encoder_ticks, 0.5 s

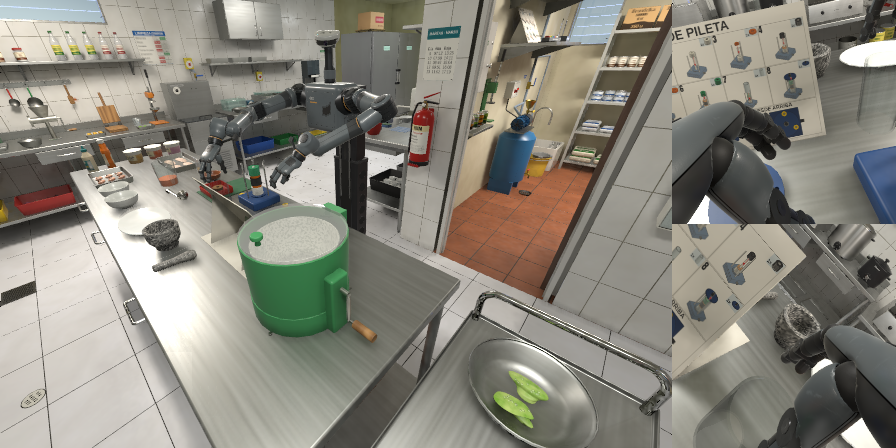R joints 73 29 -66 61 60 -53 31, 764 -42 201, -1 0 -100, 94 35 -1, 96, tips 17 -11 123, 29 104 124, 6 105 124, -13 41 66. L joints 56 83 -84 123 26 -34 110, 569 182 169, 9 -43 -90, -98 -19 -1, 69, tips 17 -4 123, 27 -89 125, 6 -89 124, -13 -40 67. Torso joints 790. Base. Camera 1233 1224 656, -60 -62 -51, -70 71 -3
2876,2378,1293,2746,2733,1439,2399,96,17,-11,123,29,104,124,6,105,124,-13,41,66,2687,2995,1090,3446,2340,1666,3298,69,17,-4,123,27,-89,125,6,-89,124,-13,-40,67,790,0,0,2048

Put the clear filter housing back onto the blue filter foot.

2875,2380,1291,2748,2731,1442,2403,96,17,-11,123,29,104,124,6,105,125,-13,40,66,2860,3008,1020,3464,2532,1416,3034,69,17,-4,123,28,-89,125,6,-89,124,-13,-40,67,789,0,0,2048
